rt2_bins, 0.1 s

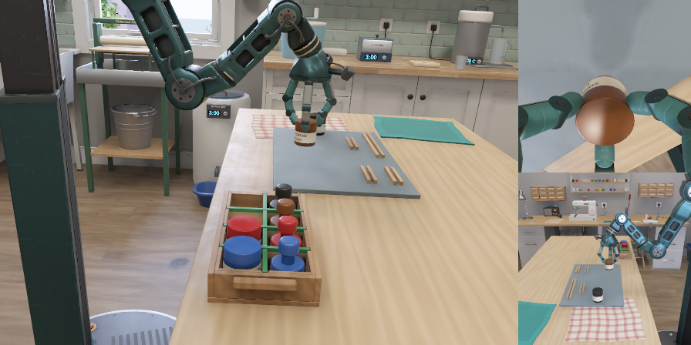R 460 -148 991, 0 0 -100, -100 -5 0, 43, tips 0 -29 153, 26 15 153, -26 15 152. Base. Camera 35 -1094 1251, 30 89 -35, 95 -30 4

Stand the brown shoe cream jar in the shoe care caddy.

0 123 117 133 128 128 121 206 128 128 128 128 128 128 128 128 128 128 128 128
